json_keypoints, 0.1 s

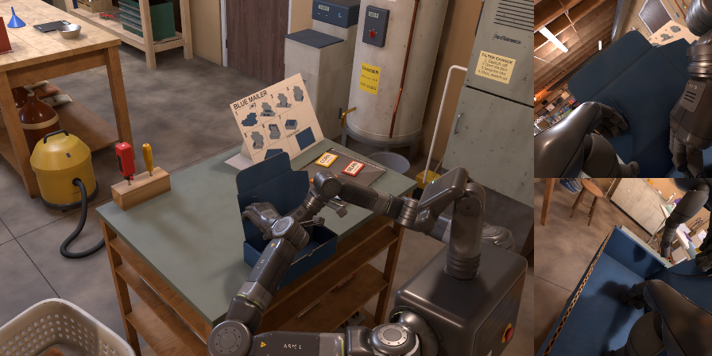R 537 -32 877, 4 -1 -100, 23 97 1, 79, tips 14 0 124, 21 95 126, 4 94 125, -13 97 122, -28 97 106. L 583 71 989, 48 -15 -87, -83 26 -50, 49, tips 15 -14 124, 22 -79 126, 4 -78 125, -13 -80 122, -28 -82 109. Base. Camera -187 827 1874, 59 -59 -55, -70 -71 2
{"right": {"points": [531.9, -31.2, 996.5, 525.4, -80.0, 876.4, 548.6, 16.3, 876.9], "thumb": [13.6, 0.5, 124.4], "index": [20.7, 94.6, 125.6], "middle": [4.3, 94.4, 124.9], "ring": [-12.8, 96.8, 121.8], "little": [-27.9, 97.3, 106.0]}, "left": {"points": [526.0, 89.3, 1093.3, 554.5, 80.2, 972.1, 611.7, 62.2, 1006.6], "thumb": [14.9, -14.3, 124.0], "index": [22.0, -79.5, 125.5], "middle": [3.7, -77.6, 124.5], "ring": [-12.6, -79.7, 121.8], "little": [-27.8, -81.7, 109.1]}, "base": [0.0, 0.0, 0.000]}

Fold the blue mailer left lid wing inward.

{"right": {"points": [532.8, -30.5, 982.0, 524.1, -83.9, 863.2, 548.1, 15.8, 860.9], "thumb": [14.6, -0.9, 124.3], "index": [20.7, 95.6, 125.6], "middle": [4.3, 96.4, 125.7], "ring": [-12.8, 96.9, 121.7], "little": [-27.9, 97.4, 106.4]}, "left": {"points": [527.0, 88.7, 1091.9, 555.5, 79.9, 970.5, 613.5, 61.6, 1005.8], "index": [20.9, -79.4, 125.3], "middle": [4.0, -79.8, 124.8], "ring": [-12.6, -79.9, 121.8], "little": [-27.8, -81.8, 109.1]}, "base": [0.1, 0.0, 0.000]}
